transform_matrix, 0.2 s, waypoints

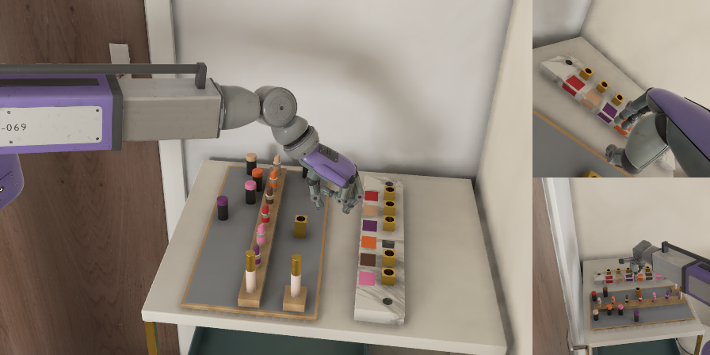R 617 444 903, 1 0 -100, 97 24 1, 33, tips 15 23 122, 23 71 123, 6 71 123, -8 30 75, -17 31 65. Base. Camera 874 -530 1619, -31 77 -55, 93 37 0
matrix: -0.238 0.971 0.006 0.617 0.971 0.238 0.003 0.444 0.001 0.007 -1.000 0.903; gripper: 0.033; thumb: 0.015 0.023 0.122; index: 0.023 0.071 0.123; middle: 0.006 0.071 0.123; ring: -0.008 0.030 0.075; little: -0.017 0.031 0.065
base: 0.000 0.000 0.000

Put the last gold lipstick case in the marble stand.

matrix: -0.264 0.965 -0.002 0.563 0.965 0.264 -0.001 0.422 -0.001 -0.003 -1.000 0.893; index: 0.023 0.072 0.123; ring: -0.008 0.031 0.078; little: -0.018 0.032 0.071
base: 0.000 0.001 0.001
